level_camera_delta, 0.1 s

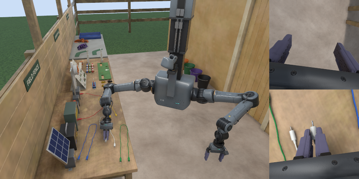R -226 1065 1089, -4 84 -55, -100 0 6, 12. L 556 1104 925, -11 99 -11, -99 -11 2, 94. Base. Camera 1127, 0 50 87, 100 0 0

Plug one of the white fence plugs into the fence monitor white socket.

R498496503500502500488 L500500500
